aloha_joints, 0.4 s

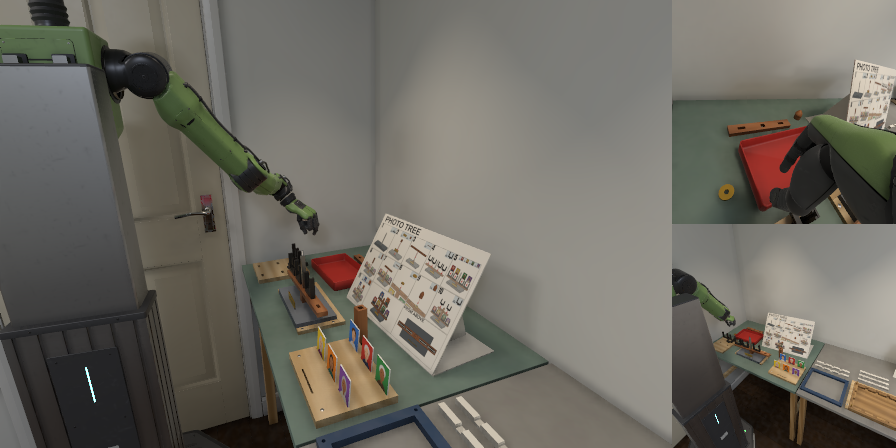R joints 11 38 62 -85 123, 378 -592 148, 17 -13 -98, -65 -76 -1, 11, tips 15 28 124, 15 66 125, 7 43 74, -10 40 66. Torso joints 913. Base. Camera -932 -357 558, 93 -24 -28, -26 -96 -3
[0.184, 0.661, 1.074, -1.483, 2.150, 0.12, 0.015, 0.028, 0.124, 0.015, 0.066, 0.125, 0.007, 0.043, 0.074, -0.010, 0.040, 0.066, 0.913, 0.000, 0.000, 0.000]

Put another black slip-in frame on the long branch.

[0.277, 0.617, 0.932, -1.639, 2.328, 0.12, 0.014, 0.028, 0.124, 0.015, 0.066, 0.126, 0.006, 0.043, 0.074, -0.010, 0.040, 0.066, 0.913, 0.000, 0.000, 0.000]
